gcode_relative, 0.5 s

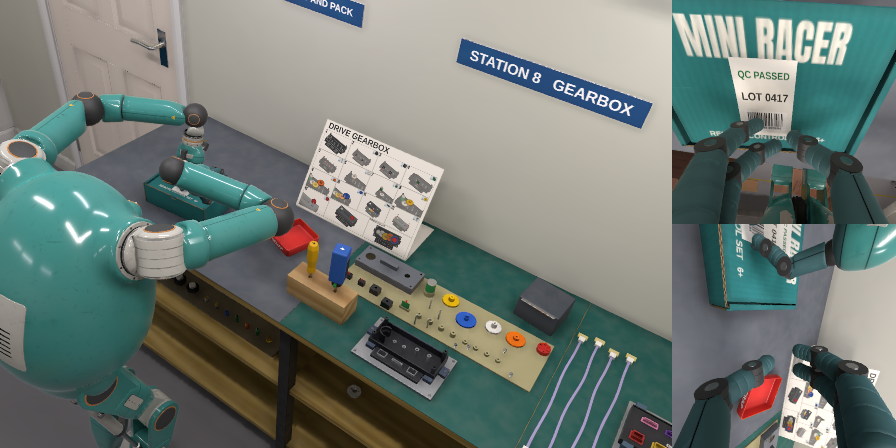R 476 -3 170, 73 4 -68, 66 18 73, 19, tips 0 -19 145, 12 17 147, -12 17 147. L 490 141 97, -24 0 -97, 9 -100 -2, 14, tips 0 11 146, 12 -31 151, -12 -10 147. Base. Camera -579 -1008 1273, 67 38 -64, 55 -83 9

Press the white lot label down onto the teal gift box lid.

T1 G91 G1 X0.0 Y0.0 Z0.0 A0.0 B0.0 C0.0 S19.2
T2 G91 G1 X32.8 Y3.3 Z0.8 A0.0 B0.0 C0.0 S0.0
T2 M100 (index) 0.0 17.8 -5.6
M100 (base) 0.4 0.0 0.0
